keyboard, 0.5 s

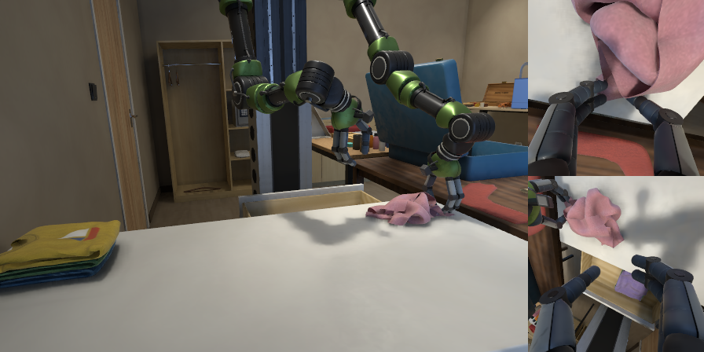R 236 165 868, 29 94 19, -78 34 -52, 44, tips 0 -31 145, 12 30 147, -12 30 146. L 481 327 895, 1 100 0, -37 0 93, 24, tips 0 21 146, 12 -20 147, -12 -20 147. Base. Camera 1149, -1 24 97, 100 4 0

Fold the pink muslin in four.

L> f4 w1 x1
